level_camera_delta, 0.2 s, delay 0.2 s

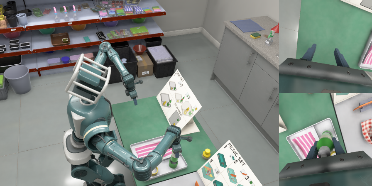R 259 1253 868, 17 98 3, 18 0 -98, 45. L 3 1238 1298, 20 98 6, 32 -1 -95, 60. Base. Camera 1390, 2 67 74, 100 -3 0

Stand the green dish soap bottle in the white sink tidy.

R498508498500500500496 L500500500 B500500500
